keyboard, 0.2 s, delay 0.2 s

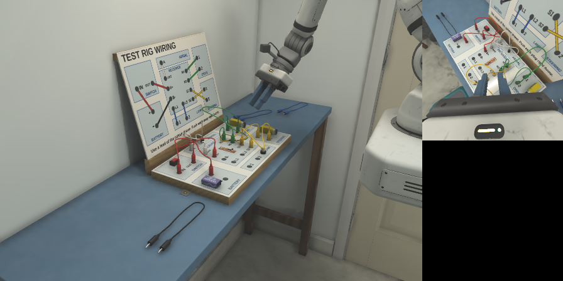R 136 363 1039, -58 77 -26, -46 -4 89, 22. Base. Camera 1346, 0 43 90, 100 0 0

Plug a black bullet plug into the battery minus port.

> a7 r3 s14 k1 e4 l1
